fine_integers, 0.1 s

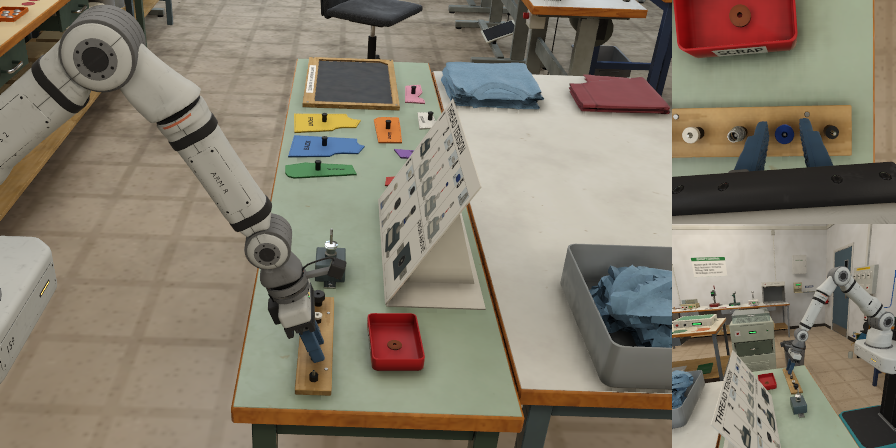R 655 29 38, 35 2 -94, 6 -100 0, 33. Base. Camera 682 -992 877, 0 86 -50, 100 2 3
65548,2929,3832,-30814,-981,-5559,3257,0,0,0

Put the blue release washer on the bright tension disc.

65561,2929,3802,-30815,-987,-5561,1557,0,0,0
